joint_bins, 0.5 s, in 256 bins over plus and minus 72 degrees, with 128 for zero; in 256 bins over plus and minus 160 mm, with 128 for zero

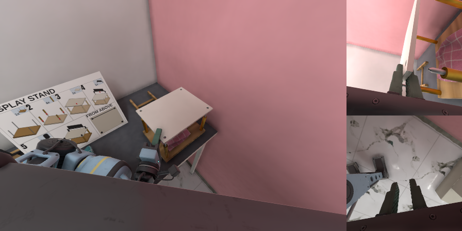R joints 31 48 -105 87 3 -38 99, 65 -316 502, 0 -1 -100, -1 -100 1, 22. L joints 64 32 -104 135 -52 -105 -1, 386 99 986, 100 -3 -2, -2 -2 -100, 8. Torso joints 473. Base. Head 8 50. Camera 145 11 1388, 64 9 -77, 14 -99 0

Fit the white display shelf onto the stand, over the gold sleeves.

128 128 128 128 128 128 128 52 121 129 131 124 120 133 126 1 128 128 128 128 128 128
